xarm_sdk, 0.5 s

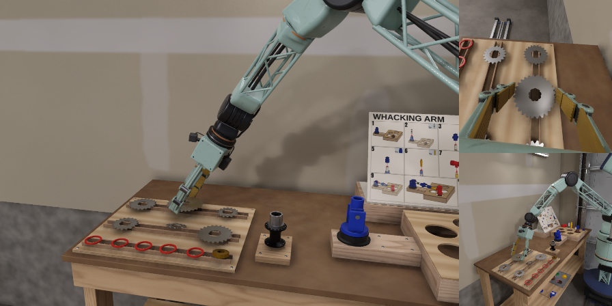R 593 874 46, 6 50 -86, 99 -11 0, 114. Base. Camera -468 508 519, 94 19 -27, 20 -98 1
arm.set_servo_cartesian([592.9, 873.9, 46.0, 179.9, -30.2, 83.9])
arm.set_gripper_position(549)
base.move(0.0, 0.0, 0.0)

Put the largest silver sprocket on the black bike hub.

arm.set_servo_cartesian([547.2, 789.2, 107.9, 179.8, -29.9, 91.4])
arm.set_gripper_position(502)
